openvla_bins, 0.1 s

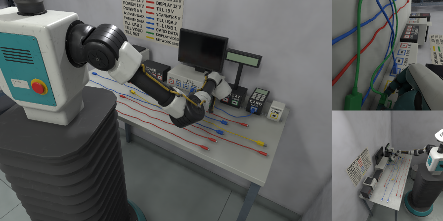R 226 -83 1242, 37 16 91, -85 -33 41, 7, tips 16 32 124, 16 63 125, 7 45 63, -10 43 56, -22 42 51. Base. Camera 695, 3 -81 -59

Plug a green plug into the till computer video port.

128 128 127 128 128 128 0 128 128 128 128 127 128 128 128 128 128 128 128 128 128 128 128 128 128
